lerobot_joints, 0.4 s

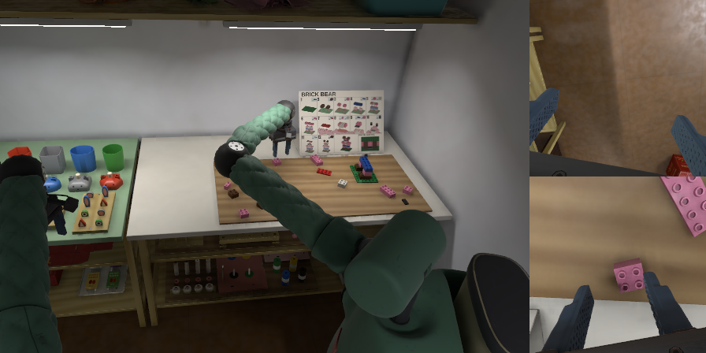R joints 101 28 93 79 -101 -84 -52, 430 -1019 71, 0 0 -100, 81 58 0, 50. L joints 113 15 -93 72 110 -99 58, 865 -51 326, 0 0 -100, 0 100 0, 110. Torso joints 454. Base. Camera 268 564 1071, 12 -81 -58, -98 -18 6
{"right_j1.pos": 101.4, "right_j2.pos": 27.8, "right_j3.pos": 92.8, "right_j4.pos": 79.1, "right_j5.pos": -101.0, "right_j6.pos": -84.1, "right_j7.pos": -51.7, "right_grip.pos": 45, "left_j1.pos": 112.8, "left_j2.pos": 15.3, "left_j3.pos": -93.0, "left_j4.pos": 71.8, "left_j5.pos": 109.7, "left_j6.pos": -99.3, "left_j7.pos": 57.7, "left_grip.pos": 100, "t1.pos": 453.7, "forward.pos": 0.0, "left.pos": 0.0, "turn_left.pos": 0.0}

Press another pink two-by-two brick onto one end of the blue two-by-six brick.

{"right_j1.pos": 100.6, "right_j2.pos": 27.4, "right_j3.pos": 94.2, "right_j4.pos": 78.5, "right_j5.pos": -100.3, "right_j6.pos": -82.9, "right_j7.pos": -51.5, "right_grip.pos": 45, "left_j1.pos": 112.8, "left_j2.pos": 15.3, "left_j3.pos": -93.0, "left_j4.pos": 71.9, "left_j5.pos": 109.7, "left_j6.pos": -99.3, "left_j7.pos": 57.7, "left_grip.pos": 100, "t1.pos": 453.9, "forward.pos": 0.0, "left.pos": 0.0, "turn_left.pos": 0.0}
